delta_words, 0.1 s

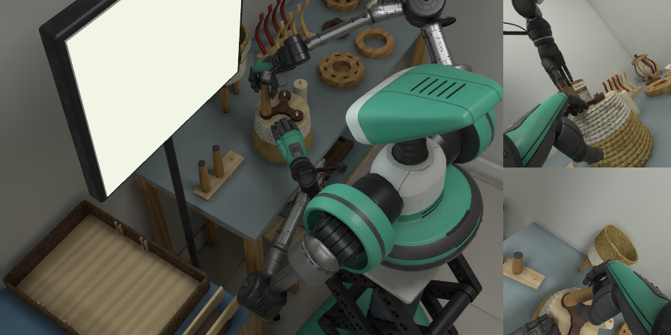R -17 1265 1275, 1 100 -1, -76 2 66, 35, tips 14 22 124, 21 72 126, 4 71 125, -13 70 121, -28 71 109. L 54 1391 1206, -17 65 74, 24 76 -61, 78, tips 15 0 124, 21 -93 126, 4 -93 125, -13 -94 121, -28 -95 107. Base. Camera 1506, -3 78 62, 100 4 0

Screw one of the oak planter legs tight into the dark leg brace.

R right 1 away 1 ccw 23 open 3t500499500i500501500m500502500r500504500l501504500 L down 6 tipnear 1 tipright 1 close 15t500500501i500501500m500512500r500500500 B500500500
